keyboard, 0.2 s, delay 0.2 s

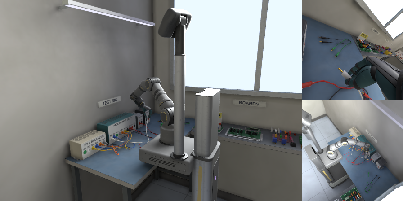R -42 493 1576, -4 99 10, 99 2 12, 6, tips 13 29 105, 17 49 106, 3 46 105. Base. Camera 625, 0 22 98, 100 2 0

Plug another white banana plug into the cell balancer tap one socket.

> d2 w1 x6
